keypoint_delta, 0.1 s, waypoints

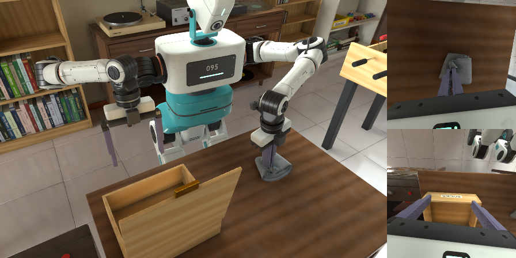R -159 565 599, 7 98 -16, 91 0 40, 128. L 258 672 678, 13 99 10, 80 -17 58, 5. Base. Camera 718, 0 62 79, 100 0 0

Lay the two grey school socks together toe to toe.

R501500499498501503499500501 L501506502509501503469503473 B499500500
